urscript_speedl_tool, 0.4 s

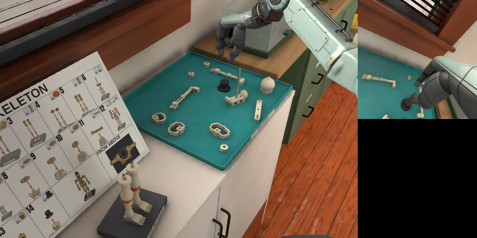R 147 541 991, -15 99 2, -59 -11 80, 9, tips 20 36 149, 21 76 150, 8 53 89, -13 48 80. Camera 694, 0 63 78, 100 0 0

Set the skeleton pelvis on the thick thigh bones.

speedl(in_tool([-0.138, -0.143, 0.087, 0.10, 0.16, 0.41]), a=5)
rq_move(234)
set_thumb([0.000, 0.000, 0.000])
set_index([0.000, 0.000, 0.000])
set_middle([0.000, 0.000, 0.000])
set_ring([0.000, 0.000, 0.000])
